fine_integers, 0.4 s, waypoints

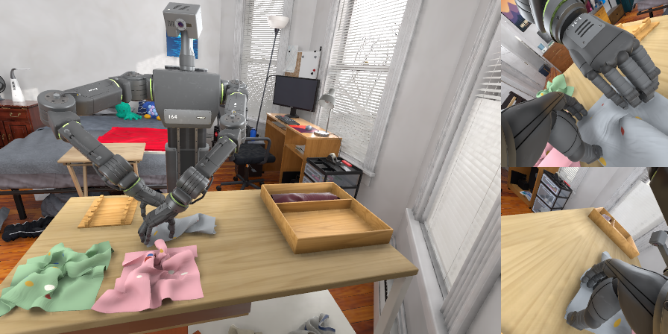R 476 -116 18, 0 0 -100, 0 100 0, 51, tips 13 7 104, 18 71 105, 3 71 105, -11 72 102, -23 73 92. L 580 -98 17, 0 0 -100, 0 100 0, 52, tips 13 -7 104, 18 -71 105, 3 -72 105, -11 -72 102, -22 -71 93. Base. Camera 1227 -29 499, -89 26 -37, 25 96 8
47608,-11574,1756,0,-31410,20,5127,1258,744,10428,1765,7127,10499,339,7135,10501,-1070,7201,10209,-2343,7344,9201,57971,-9756,1717,-27,-31413,-34,5193,1267,-701,10422,1759,-7116,10486,348,-7193,10533,-1086,-7151,10198,-2245,-7133,9270,0,0,0

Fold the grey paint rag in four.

47618,-11616,1306,-27,-31450,-128,5163,1268,719,10427,1761,7143,10499,342,7148,10504,-1068,7215,10210,-2333,7341,9201,57988,-9788,1405,10,-31448,88,5169,1275,-718,10498,1735,-7157,10512,356,-7061,10520,-1079,-7076,10194,-2376,-7534,9090,0,-16,0
